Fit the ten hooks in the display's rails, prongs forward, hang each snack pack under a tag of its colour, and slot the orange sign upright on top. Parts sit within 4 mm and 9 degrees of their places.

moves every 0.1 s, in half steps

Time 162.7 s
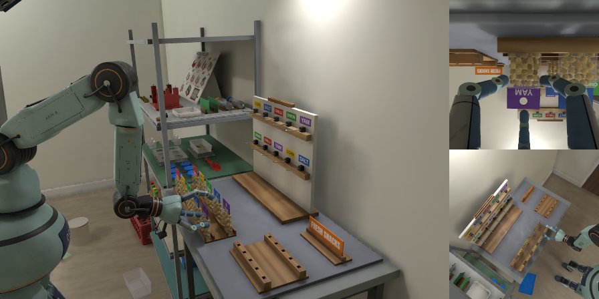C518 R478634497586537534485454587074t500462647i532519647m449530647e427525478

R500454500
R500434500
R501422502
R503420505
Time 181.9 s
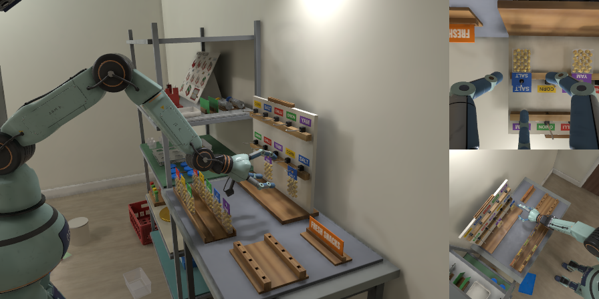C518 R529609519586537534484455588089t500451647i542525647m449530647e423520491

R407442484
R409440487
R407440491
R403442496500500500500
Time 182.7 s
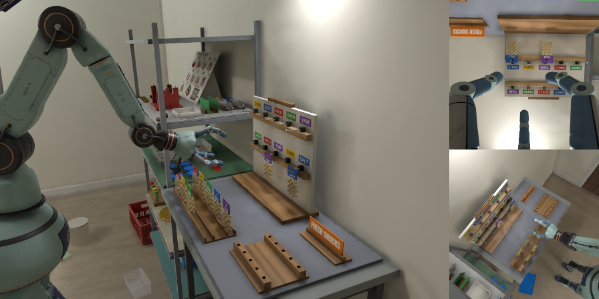C518 R487589519587537534485455588089t500451647i542525647m449530647e394491490

R424516531501500502500
R436542537
R443564541
R449580545
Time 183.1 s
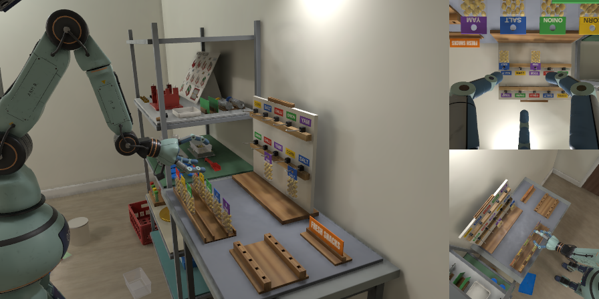C518 R473599527586537534485454588089t500451647i542525647m449530647e395492496

R453586545
R453580537
R453566530
R453544523
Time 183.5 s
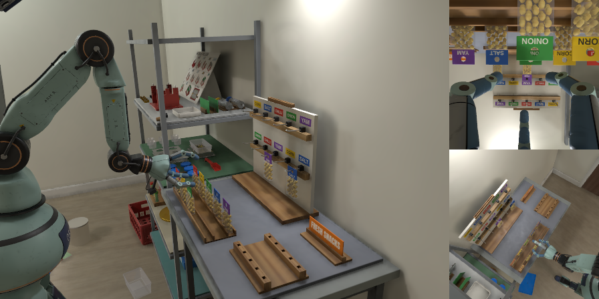C518 R463615535586538534485454588089t500451647i542525647m449530647e405504509

R457526515
R476510507
R491502501
hold
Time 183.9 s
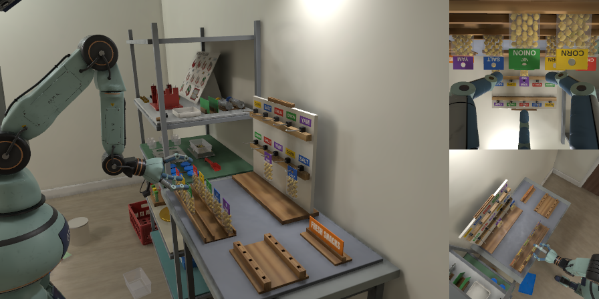C518 R458617536586537534485454588089t500451647i542525647m449530647e405508514

hold
R507516503
R509534503503500501500
R509546503
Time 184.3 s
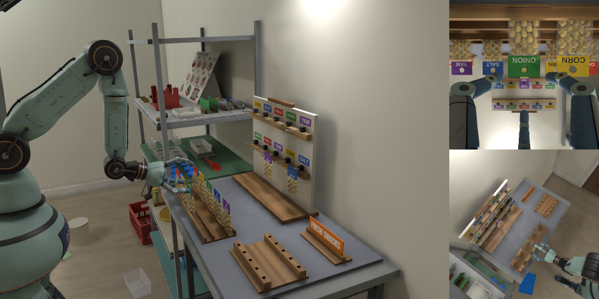C518 R459622537586537534485453587089t500451647i542525647m449530647e408511515

R509550503
R509548503
R507544503
R504534502
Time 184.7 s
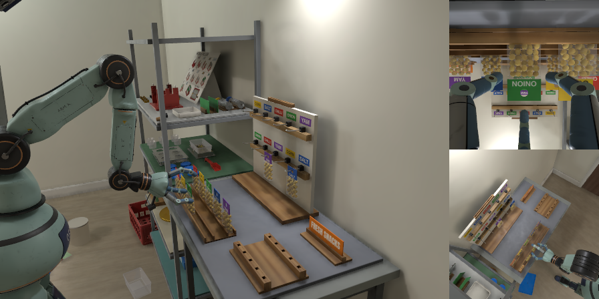C518 R461632538586537534485453587089t500451647i542525647m449530647e415522519

R504526502
R503514501
hold
hold
Rt500511500i492495500
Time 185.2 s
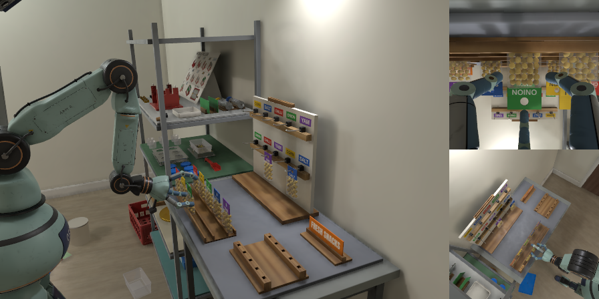C518 R462634538586537535485453587089t500451647i542525647m449530647e416525519

Ri491494500
hold
hold
Rt500502499i497498499
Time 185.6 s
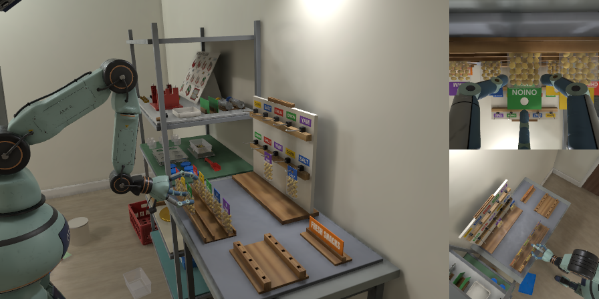C518 R462634538586537535485453587076t500461647i534520647m449530647e416525519

Rt500503499i496497499
Rt500504499i495496499
Rt500505499i494496499
Ri494495498
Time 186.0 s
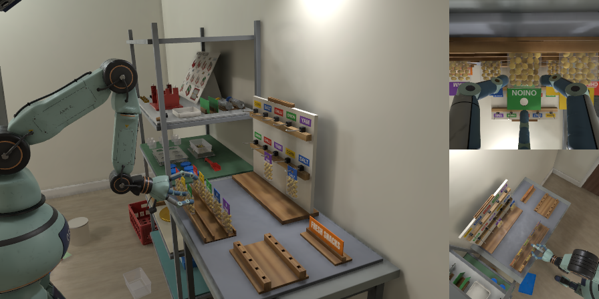C518 R462634538586537535485453587074t500462646i533520647m449530647e416525519

Rt500505499i494494498
hold
hold
R500478500
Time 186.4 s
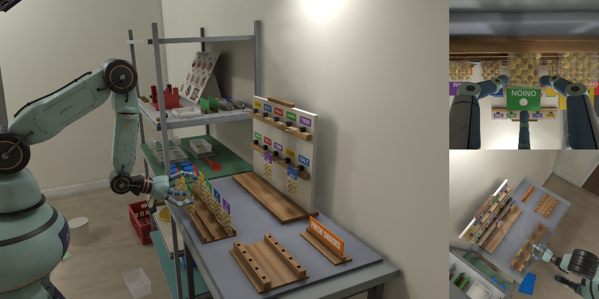C518 R462634538586537535485453587074t500462646i532520646m449530647e416525519

R500454500
R500432500
R501422502
R503420505
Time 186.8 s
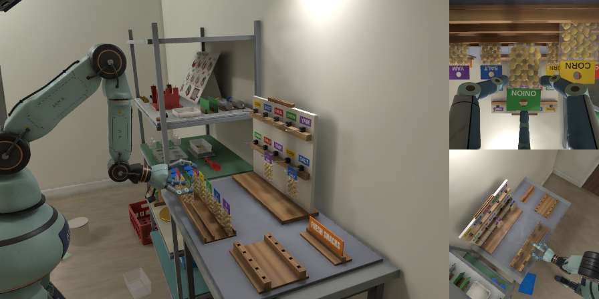C518 R462621538586537535485453587074t500462646i532520646m449530647e409512515

R506424513
R515434526
R524442542
R535448561
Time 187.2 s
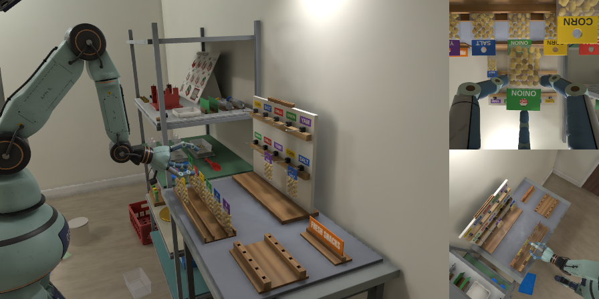C518 R465607543586537535485453587074t500462646i532520646m449530647e397499511

R545454576
R549466585
R550478587
R553490587
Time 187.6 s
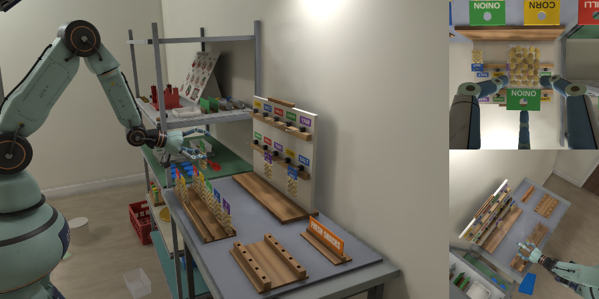C518 R475599561586537534486453587074t500462646i531520646m449530647e393498515

R553502587
R553512587
R553520585
R557530582497500499500
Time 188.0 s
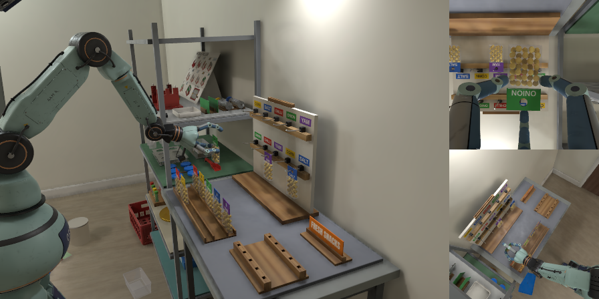C518 R487601580586537534486453587074t500462646i531520646m449530647e398507524

R557536580
R557540575500498500500
R558542570
R559536557
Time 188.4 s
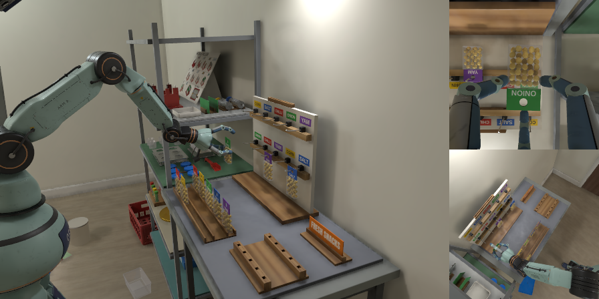C518 R500609597586538534485454588074t500462646i531520646m449530647e404522533

R554528543
R548516528
R539506517
R523502506
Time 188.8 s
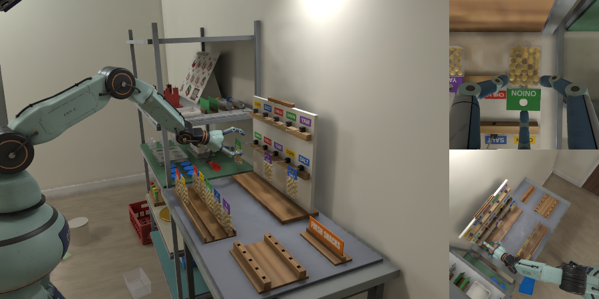C518 R510612604586538535485454587074t500462646i531520646m449530647e409533536

hold
hold
hold
R506502505499500498500
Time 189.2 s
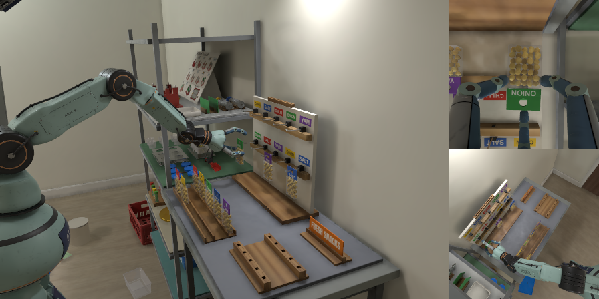C518 R511612604586538535485454587074t500462646i531520646m449530647e409534536

R515504511496500498500
R518506512
R518508509
R517508508
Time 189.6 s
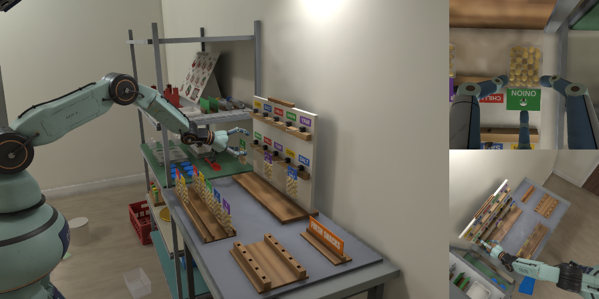C518 R515613606586538534485455588074t500462646i531520646m449530647e411538537

R517508508
R520506508
R520504508
R517506508
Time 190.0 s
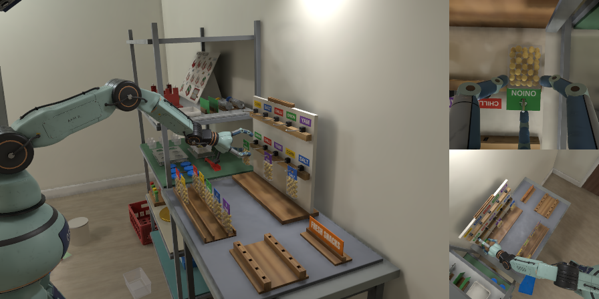C518 R519615608586538534485456588074t500462646i531520646m449530647e412543538

R515508507
hold
hold
hold
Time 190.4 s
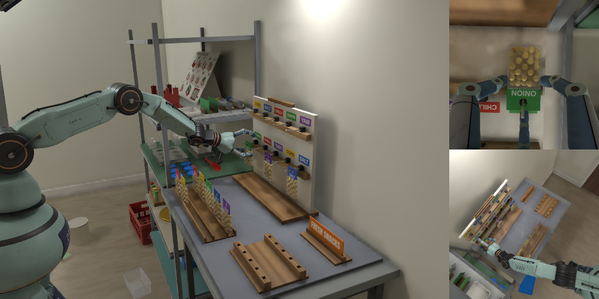C518 R521616609586538534485456588074t500462646i531520646m449530647e413546538

hold
Rt500488500i510506500
Rt500479499i514508500
Rt500478499i514509500
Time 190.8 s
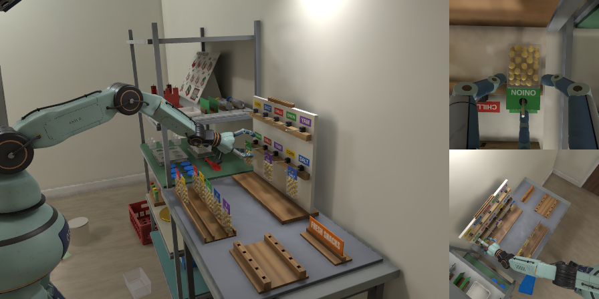C518 R521616609586537534484455588085t500452647i538523646m449530647e413546538

Rt500492499i508504500
Rt500505500i501499500
Rt500509501i497497500
Rt500507501
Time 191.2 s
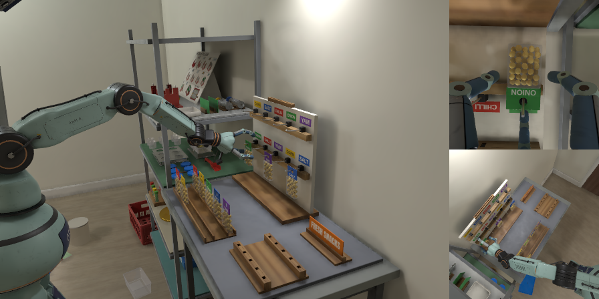C518 R521616609586537534484455588093t500448646i544526646m449530647e413546538

hold
hold
hold
hold
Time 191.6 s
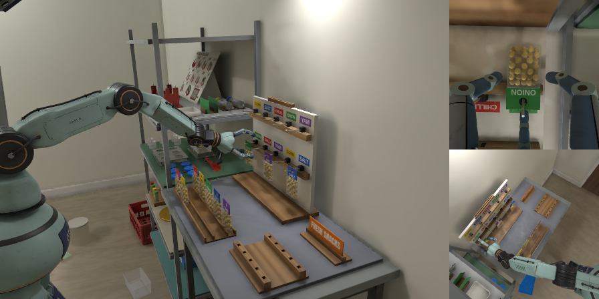C518 R521616609586537534484455588089t500451647i542525646m449530647e413546538

R485500493
R469500487
R451494482
R440492476
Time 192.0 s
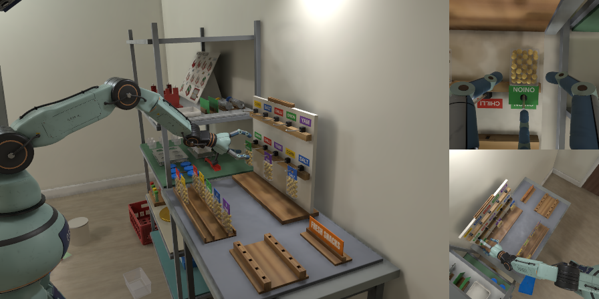C518 R515616607586537534484455588089t500451647i542525646m449530647e411540538

R427476468
R420462461
R420450458
R420444458
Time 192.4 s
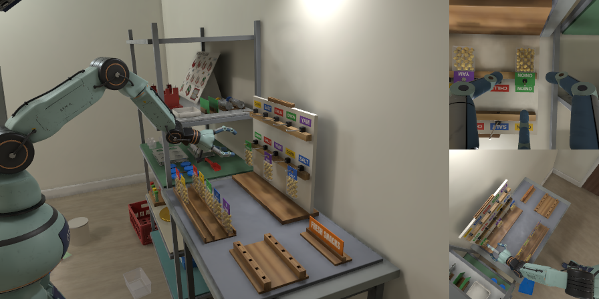C518 R498608599586537534484455588089t500451647i542525646m449530647e404522534

R421440455
R421440452
R423442451
R422444450501502502500
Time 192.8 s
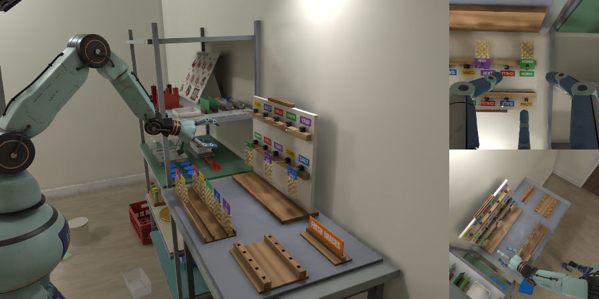C518 R480596589586537535484455588089t500451647i542525646m449530647e392504526

R424456446
R426466442502500499500
R438490445
R449512450
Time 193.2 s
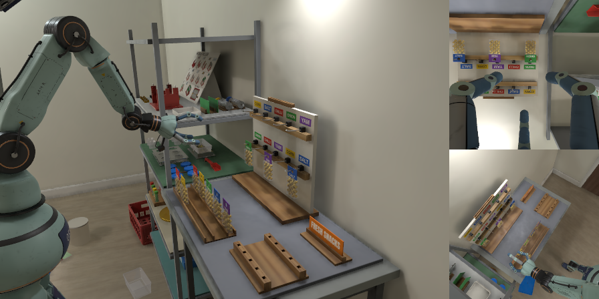C518 R465589577586537535484454587089t500451647i542525646m449530647e383493518

R461536454499502503500
R471554457
R479576459
R482590459
